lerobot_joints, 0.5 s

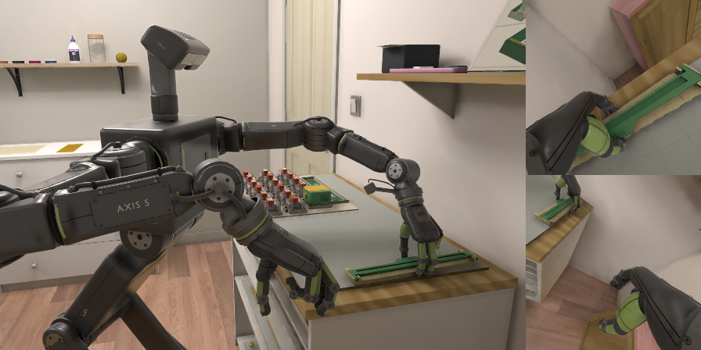R joints 93 89 -83 119 87 -62 11, 422 -358 1000, 0 0 -100, 94 35 0, 67, tips 14 6 125, 24 88 126, 7 88 125, -10 41 66, -21 39 59. L joints 93 21 -108 60 114 -48 -25, 618 82 887, -6 9 -99, -55 82 11, 51, tips 15 -17 124, 24 -82 125, 7 -83 125, -10 -40 64, -21 -39 58. Torso joints 391. Base. Camera 541 -893 1339, -28 93 -24, 96 29 -1
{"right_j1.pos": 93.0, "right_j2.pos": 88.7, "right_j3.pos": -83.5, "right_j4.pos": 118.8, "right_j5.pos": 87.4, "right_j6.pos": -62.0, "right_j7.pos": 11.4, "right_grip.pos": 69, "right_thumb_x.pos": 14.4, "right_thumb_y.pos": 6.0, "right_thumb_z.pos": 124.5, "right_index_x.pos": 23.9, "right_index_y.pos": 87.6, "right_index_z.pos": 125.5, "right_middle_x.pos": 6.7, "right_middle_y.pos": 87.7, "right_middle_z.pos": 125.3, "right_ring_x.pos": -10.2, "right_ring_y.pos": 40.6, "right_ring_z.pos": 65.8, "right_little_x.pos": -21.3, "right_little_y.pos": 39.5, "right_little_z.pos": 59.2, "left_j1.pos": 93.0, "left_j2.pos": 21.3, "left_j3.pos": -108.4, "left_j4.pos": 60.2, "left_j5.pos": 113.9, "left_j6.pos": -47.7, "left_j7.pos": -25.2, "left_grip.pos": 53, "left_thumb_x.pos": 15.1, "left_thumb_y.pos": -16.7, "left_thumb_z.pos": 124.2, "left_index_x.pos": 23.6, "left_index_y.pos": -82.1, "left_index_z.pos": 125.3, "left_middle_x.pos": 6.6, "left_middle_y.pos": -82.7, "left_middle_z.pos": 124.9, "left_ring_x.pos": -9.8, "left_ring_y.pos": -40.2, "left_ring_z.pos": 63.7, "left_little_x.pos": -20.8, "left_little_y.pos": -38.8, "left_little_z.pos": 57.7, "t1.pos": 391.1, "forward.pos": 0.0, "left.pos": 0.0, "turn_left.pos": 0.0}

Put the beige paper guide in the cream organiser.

{"right_j1.pos": 93.1, "right_j2.pos": 88.8, "right_j3.pos": -83.4, "right_j4.pos": 119.0, "right_j5.pos": 87.4, "right_j6.pos": -62.0, "right_j7.pos": 11.5, "right_grip.pos": 70, "right_thumb_x.pos": 14.5, "right_thumb_y.pos": 6.0, "right_thumb_z.pos": 124.6, "right_index_x.pos": 23.9, "right_index_y.pos": 87.4, "right_index_z.pos": 125.5, "right_middle_x.pos": 6.6, "right_middle_y.pos": 87.6, "right_middle_z.pos": 125.3, "right_ring_x.pos": -10.3, "right_ring_y.pos": 40.6, "right_ring_z.pos": 65.2, "right_little_x.pos": -20.9, "right_little_y.pos": 39.5, "right_little_z.pos": 59.4, "left_j1.pos": 97.0, "left_j2.pos": 24.2, "left_j3.pos": -107.5, "left_j4.pos": 64.1, "left_j5.pos": 113.5, "left_j6.pos": -50.8, "left_j7.pos": -21.9, "left_grip.pos": 37, "left_thumb_x.pos": 17.2, "left_thumb_y.pos": -41.5, "left_thumb_z.pos": 118.2, "left_index_x.pos": 22.6, "left_index_y.pos": -65.3, "left_index_z.pos": 123.2, "left_middle_x.pos": 5.5, "left_middle_y.pos": -71.0, "left_middle_z.pos": 122.9, "left_ring_x.pos": -9.7, "left_ring_y.pos": -40.2, "left_ring_z.pos": 59.0, "left_little_x.pos": -20.3, "left_little_y.pos": -38.8, "left_little_z.pos": 54.5, "t1.pos": 391.1, "forward.pos": 0.0, "left.pos": 0.0, "turn_left.pos": 0.0}
